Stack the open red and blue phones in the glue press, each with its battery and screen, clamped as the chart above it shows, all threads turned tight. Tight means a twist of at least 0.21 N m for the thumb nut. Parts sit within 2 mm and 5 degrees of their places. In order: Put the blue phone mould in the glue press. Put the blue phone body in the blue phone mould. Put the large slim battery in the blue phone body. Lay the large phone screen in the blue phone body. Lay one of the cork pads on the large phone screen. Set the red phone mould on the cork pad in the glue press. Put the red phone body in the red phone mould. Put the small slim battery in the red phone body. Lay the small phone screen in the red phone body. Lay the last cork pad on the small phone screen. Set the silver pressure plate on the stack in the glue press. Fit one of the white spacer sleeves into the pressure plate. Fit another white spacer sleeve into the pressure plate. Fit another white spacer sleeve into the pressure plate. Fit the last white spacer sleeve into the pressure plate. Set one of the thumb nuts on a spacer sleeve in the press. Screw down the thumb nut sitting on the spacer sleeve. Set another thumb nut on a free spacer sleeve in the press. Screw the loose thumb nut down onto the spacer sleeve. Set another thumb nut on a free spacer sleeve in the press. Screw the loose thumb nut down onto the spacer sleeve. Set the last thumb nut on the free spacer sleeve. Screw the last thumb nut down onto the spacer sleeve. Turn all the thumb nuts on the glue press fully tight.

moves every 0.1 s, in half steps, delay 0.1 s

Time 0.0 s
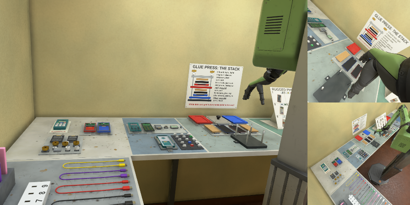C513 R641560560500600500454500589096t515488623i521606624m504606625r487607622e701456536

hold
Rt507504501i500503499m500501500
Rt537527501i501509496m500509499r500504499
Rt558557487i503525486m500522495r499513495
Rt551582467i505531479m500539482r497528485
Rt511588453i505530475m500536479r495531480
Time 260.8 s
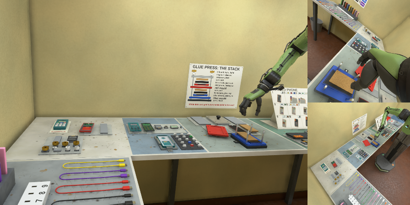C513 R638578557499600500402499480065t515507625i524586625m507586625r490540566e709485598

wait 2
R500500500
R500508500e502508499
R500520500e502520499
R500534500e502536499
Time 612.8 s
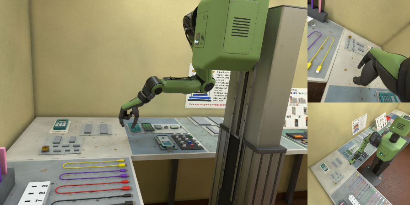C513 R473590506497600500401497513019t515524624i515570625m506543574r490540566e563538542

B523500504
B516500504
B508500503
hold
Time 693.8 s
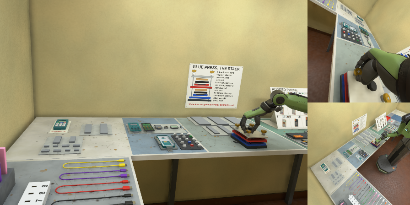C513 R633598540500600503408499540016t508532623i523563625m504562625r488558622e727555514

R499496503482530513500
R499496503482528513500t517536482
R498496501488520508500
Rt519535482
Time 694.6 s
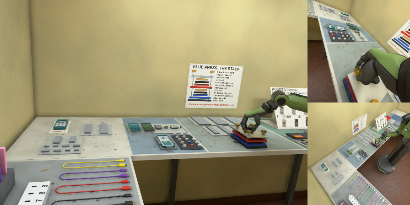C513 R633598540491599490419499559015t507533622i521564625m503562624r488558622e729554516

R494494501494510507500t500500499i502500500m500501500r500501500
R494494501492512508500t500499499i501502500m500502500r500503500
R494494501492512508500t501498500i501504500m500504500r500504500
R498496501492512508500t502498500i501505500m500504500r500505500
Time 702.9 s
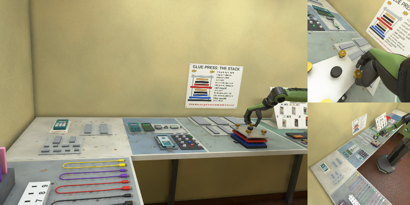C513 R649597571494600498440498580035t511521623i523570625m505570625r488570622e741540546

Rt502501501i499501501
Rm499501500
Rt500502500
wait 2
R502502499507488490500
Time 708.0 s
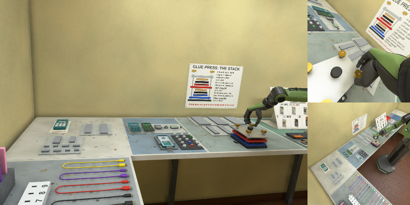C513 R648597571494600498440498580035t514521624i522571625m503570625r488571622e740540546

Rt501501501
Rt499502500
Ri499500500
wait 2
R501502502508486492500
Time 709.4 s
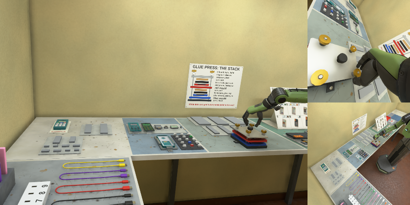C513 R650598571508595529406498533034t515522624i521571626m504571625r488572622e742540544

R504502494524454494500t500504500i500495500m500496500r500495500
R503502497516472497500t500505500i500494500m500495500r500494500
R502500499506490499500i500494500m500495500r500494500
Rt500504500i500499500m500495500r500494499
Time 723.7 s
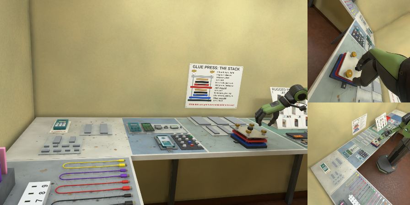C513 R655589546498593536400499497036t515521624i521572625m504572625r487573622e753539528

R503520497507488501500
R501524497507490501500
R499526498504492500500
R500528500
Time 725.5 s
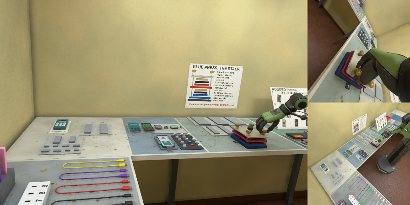C513 R656598545494591540401499489023t515528624i521566625m504565625r487561621e754540522

Rm500496500r500495500
R500502500t500502500i500498500m499500500r501500500
Rt501517495i499490497m500496498r500502500
Rt503530489i499482494m500493496r500502500
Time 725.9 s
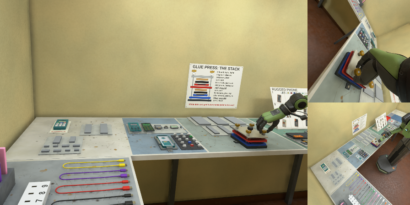C513 R656598545494591540401499489021t515529624i521566625m504564625r488559622e754540522

hold
R497498499498502501500t503526490m500493497
R497498499492512501500t503526490i499483494
R496496500485522500500t503527489i499482494m501493497
R495496502480528500500t505531487i499480493m501491497
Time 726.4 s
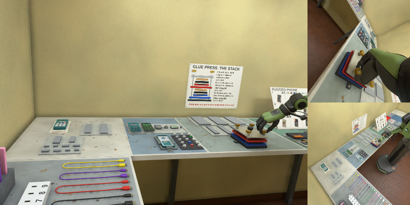C513 R656598545496593537400498494019t514531623i521565625m504563624r488560622e753541523

R495496502478530501500t506533486i500479493
R496496502479530503500t508537483i500478492m500490496
R496498502480530504500i499479492
R496498502480530504500t511537483
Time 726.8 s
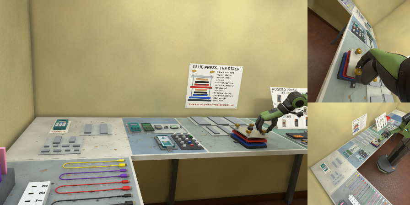C513 R656598545501597523401498516017t510531623i523563625m504563624r488560622e751542525

R496496500482528504500
R496496500488518503500t514536482m501489496
hold
Rt517537482
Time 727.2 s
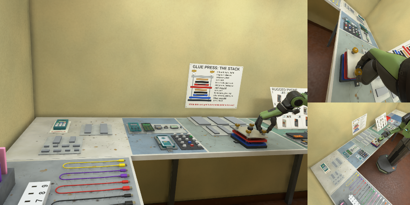C513 R656598545501599512405497532017t507531623i522562625m504563624r488560622e751542526

hold
R496498500t518537482
hold
R496496500498504501500t519537481
R496496502492514501500
R497496503485526505500t520538481
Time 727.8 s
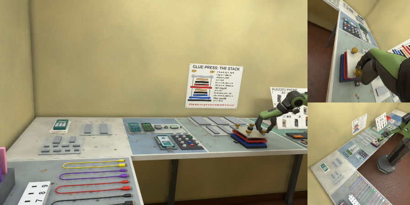C513 R656598545501599511406497533017t508531623i522563625m504564625r488560622e751542526

R495496504480532509500
R497496503481530511500
R496496502486520508500t522538480i498480491
R494496501
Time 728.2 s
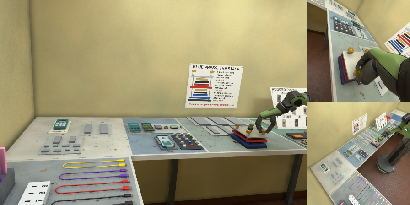C513 R656598545496600498414498551016t506532623i523563625m504563625r488560622e752540528

Ri497478491
hold
hold
R490494502496508502500t513519494i498488496m500494498
R488492503493514503500t501500500i501499500m500499500
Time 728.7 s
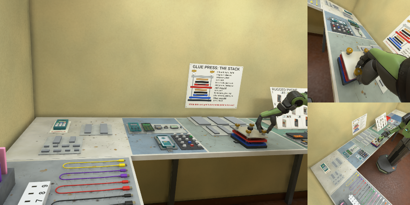C513 R656598545495600497415498553016t506533622i522564625m504563625r488560622e752540529

R491492504492516506500t501499500i501501500m500502500r500502500
R493492503491514509500t502498500i501503500m500503500r500503500
R495494502491514509500t503499500i501505500m500505500r500505500
R496496502490512507500t506494500i500508500m500508500r500510500
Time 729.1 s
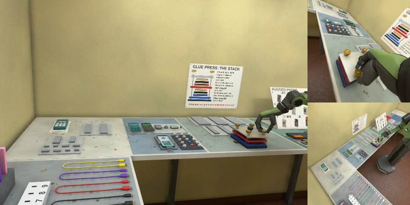C513 R655597545491599491421498561024t503527623i523565625m504565625r488562622e752539530

R498498501492510506500t510494501i499505500m500505500r500509500
R498500501494508505500t512496501i498503500
R501502502t507499501
R501500502498502501500
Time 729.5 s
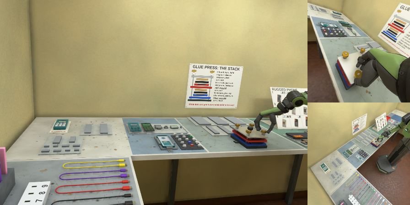C513 R654597545485598487426498567036t514521624i522571625m503571625r488571622e753538531

Rt500501500
R500500500
hold
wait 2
R504502498509488491500
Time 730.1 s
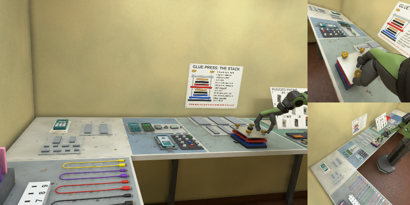C513 R654597546485598486426498567035t515522624i522571625m503571625r487572622e753538532

R505504498518476486500
R503502497521470484500
R499500494524468485500
R498500495524464485500
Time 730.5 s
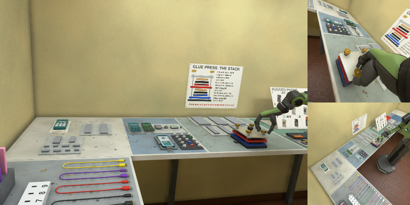C513 R656598546496600497416498554035t515522624i522571625m503571625r487572622e751540529

R498502495525460487500
R501502493526458489500
R501502493527458492500
R502502495526458495500
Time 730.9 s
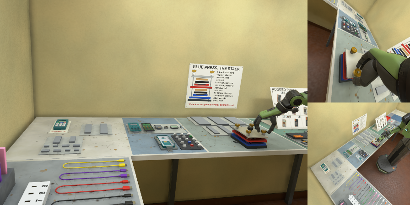C513 R655598545503599516404499527035t515522624i522571625m503571625r488572622e751542525

R502502495527458497500
R504502494528458499500
R504502494526462499500t500503500i499497500m501497500r500496500
R503502497517476499500t500504500i499496500m501496500r500495500
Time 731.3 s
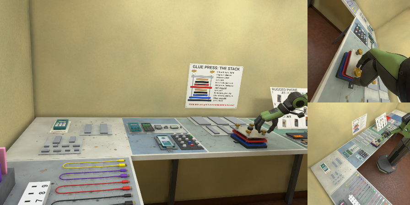C513 R656598545497593536400499496035t515522624i521571625m503571625r487572622e753541522

Ri500496500r500495500
Rt500503500i500496500m500496500r500495500
Rt500503500i500496500m500496500r500495500
Ri500496500r500495500
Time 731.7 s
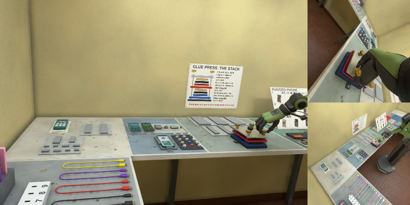C513 R656598545495591540401499489026t516526624i521567625m504566625r488565622e754541522

Rt499503500i500501500m500496500r500495500
Rt499503501i500501500m500501501r500495500
Rt500505499i500495499m500499500r500498500
Rt502519494i500486497m500495498
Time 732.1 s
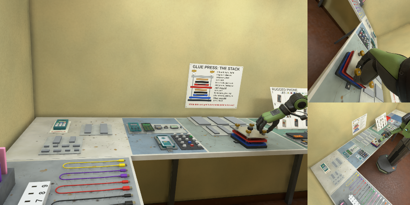C513 R656598545495591540401499489023t515528625i521567626m504564626r488559622e754541522

R500500500498502501500t503527489i499482494m500491496
R498498501491512500500
R498496501482524499500t503527489i499480493m500490496r500498500
R496496502478530501500t504527489
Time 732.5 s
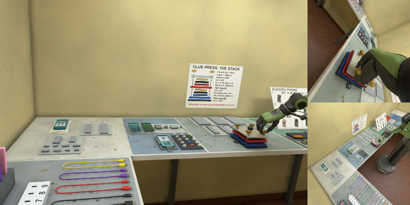C513 R656598545497593537400499495019t514531624i521565625m504563625r487559622e753541523

R496496502478532501500t506531487i499478492m501489496
R496496502479532503500t508535484i498477491m501488496
R496496502480532504500t509537482i497476490m501488495
R496496502480532504500t511537482i497477491
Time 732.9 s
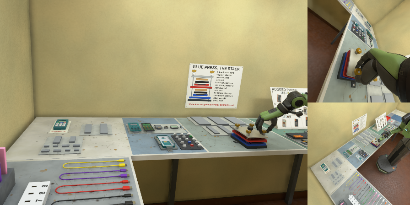C513 R656598545502598521402499518018t510530624i522563625m504562625r488557622e751542524

R497496503480532504500t513538482
R500496504479534507500t516538481i502478491
R501496506480534509500
R501496506478534510500t519539481
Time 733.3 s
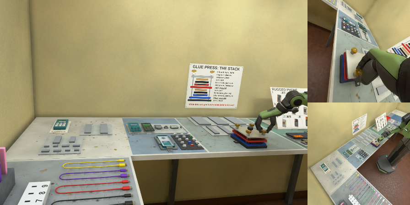C513 R655598545501600506409498541017t506531623i521562625m504563625r488557622e751541527

R499496503479532512500
R496496502486522508500t520536482i496477491m501488495
hold
Rt523536482i497477490
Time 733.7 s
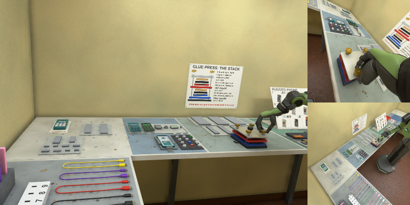C513 R656598545494600495418498557016t505532622i521564626m504562625r488557622e752540529

hold
hold
Ri502474489m500493497
R498498495500500500500
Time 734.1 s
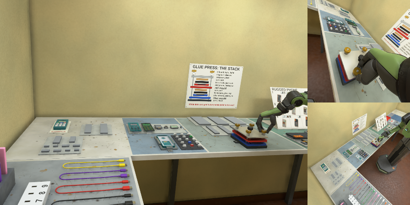C513 R656598546495600495418499557014t509533623i519565626m504559624r488557622e752540530

Rt510534484i498475490m500493497
Ri489478491
Rt512529485i489474490m500494499r500496500
Rt514526488i495471489
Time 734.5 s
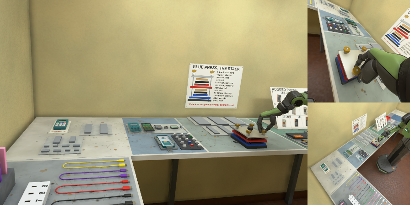C513 R657599546495600494418499557000t504544619i522565626m504553621r488557622e753539530

hold
R495494489t515521489i501471488m501492497r500497500
Ri495473488m501489495r500497500
Rt513514492i494478490m501488495
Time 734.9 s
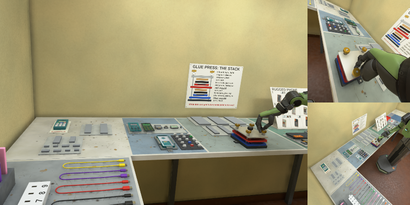C513 R655598547494600494418498557000t505555615i525557625m504559626r487552622e752540530

Rt510498501i497487495m501494497r500505501
Rt507478507i500505499m501506499r500511500
Rt506464510i501513500m500510499r500516500
Rt506460512i499515500m500510500
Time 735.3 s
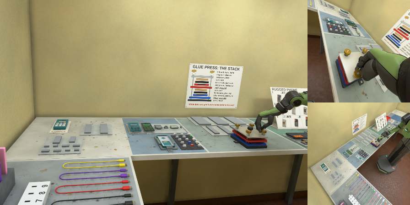C513 R655598546494600494418498557000t505557612i522560625m504563626r487558622e752540530

Rt508457512i499512500r500510500
Rt513458510i500504500m500503500r500506500
Rt516464506
Rt507497501i500498500m500500499
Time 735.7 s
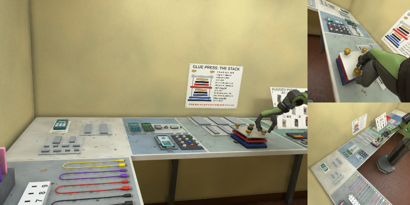C513 R656598545495600495418499557044t513514624i521573625m504572626r487571622e752540530

Rt501511500
Rt497515500
Rt497509500
R500500500
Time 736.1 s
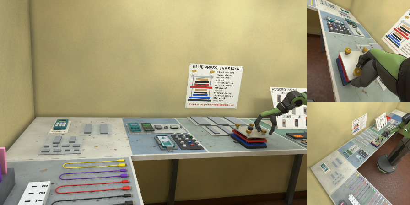C513 R656598546495600495418499557037t516519624i521571625m504571625r487572622e752540530

hold
Rt500501500
hold
hold
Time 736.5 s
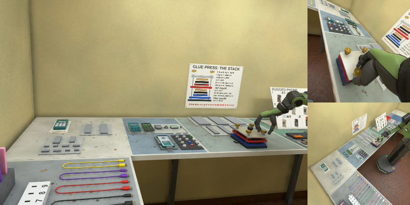C513 R656598546495600495418499557035t515522625i521571625m504571625r487572622e752539530

hold
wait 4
R501500497
hold
hold
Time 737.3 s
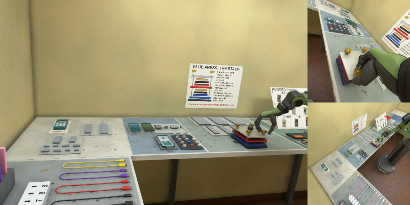C513 R656598545495600495418499557035t515522625i521571625m504571625r487572622e752539530

R496498495509486496500
R490496493519472489500
R490496493524464489500
R495498494524462489500
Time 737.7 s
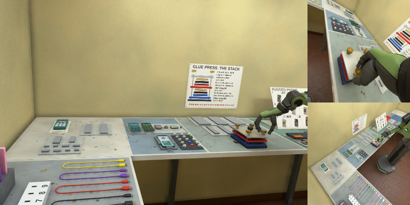C513 R655598545499600503411498545035t515522625i521571625m504571625r487572622e751542527

R499500494526460490500
R499500494525460493500
R501502493526460495500
R501502493527460497500
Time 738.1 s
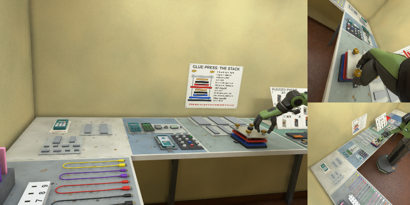C513 R655597545502598522402498517035t515522625i521571625m504571625r487572622e751542523

R503502492528460499500
R503502492526464499500t500505500i500497500m500496500r500495500
R502502495515478500500i500496500m500495500r500494500
R501500497506492499500t500505500i500496500m500495500r500494500
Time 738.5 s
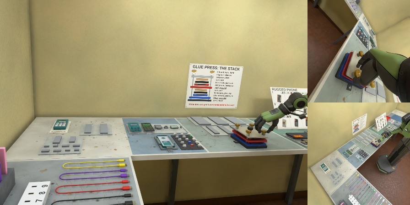C513 R655598544495592540401499490031t515524625i521570625m504570625r487569622e753541520

Rt500499500i500496500m500495500r500494500
Ri500496500m500495500r500494500
Ri500496500m500495500r500494500
R500500500i500496500m500495500r500494500
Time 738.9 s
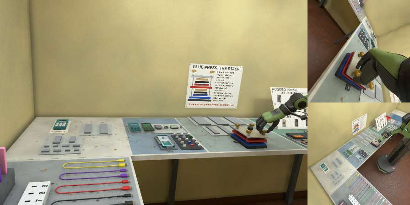C513 R655598544494591541401499488026t515523625i521565625m504563625r487562622e753541520

Ri500496500m501500500r500494500
Ri500496500r500494500
Rt500503499i500499500m500498499
Rt501518496i500492497m500493498r500501499
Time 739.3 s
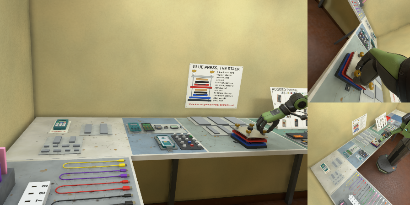C513 R655598544494591541401499488025t515523625i521561626m505563626r487554622e753541520

Rt503532489i499484494m500489496
R500500500498502501500t504536486i499481492m500488495
R498500501491512500500t503529490i499485494m500490496
R495498502484522498500t504529489i499484493m501489495
